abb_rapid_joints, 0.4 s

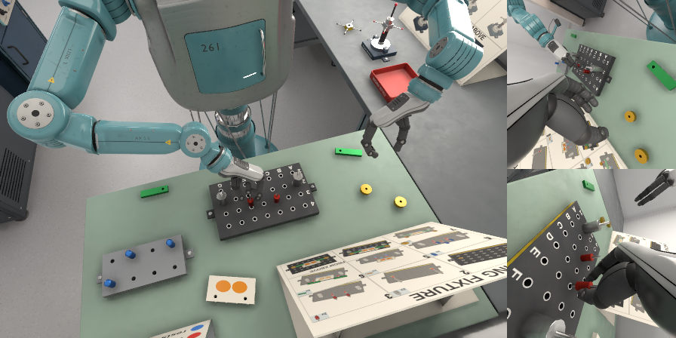R joints 80 35 -103 113 30 -41 14, 468 -36 59, 46 -7 -89, 17 99 1, 4, tips 16 33 124, 16 58 125, 7 45 62. L joints 54 69 -47 109 98 -66 -78, 470 297 161, 42 6 -91, 15 98 13, 38, tips 15 -20 125, 23 -74 125, 6 -73 125. Torso joints 307. Base. Camera 759 -77 719, -50 9 -86, 25 97 -4
T_ROB_R: MoveAbsJ [79.9,34.6,-103.2,112.9,30.0,-41.3,14.3], vmax, fine, tool0;
T_ROB_R: g_MoveTo 4.0;
T_ROB_R: Set_thumb [15.9,32.6,124.1];
T_ROB_R: Set_index [16.2,58.2,125.4];
T_ROB_R: Set_middle [6.6,44.9,62.4];
T_ROB_L: MoveAbsJ [54.1,69.1,-46.7,108.9,97.7,-65.8,-78.0], vmax, fine, tool0;
T_ROB_L: g_MoveTo 38.5;
T_ROB_L: Set_thumb [15.3,-20.1,124.5];
T_ROB_L: Set_index [23.5,-73.8,125.1];
T_ROB_L: Set_middle [6.1,-73.3,125.4];
Set_torso [306.7];
Set_base [0.0,0.0,0.0];

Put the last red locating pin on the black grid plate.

T_ROB_R: MoveAbsJ [78.3,34.7,-102.7,113.0,26.6,-41.7,15.0], vmax, fine, tool0;
T_ROB_R: g_MoveTo 0.0;
T_ROB_R: Set_thumb [17.2,42.6,121.1];
T_ROB_R: Set_index [17.8,47.8,121.8];
T_ROB_R: Set_middle [6.6,44.9,62.2];
T_ROB_L: g_MoveTo 38.6;
T_ROB_L: Set_thumb [15.3,-20.3,124.5];
T_ROB_L: Set_index [23.4,-73.7,125.1];
T_ROB_L: Set_middle [6.0,-74.1,125.0];
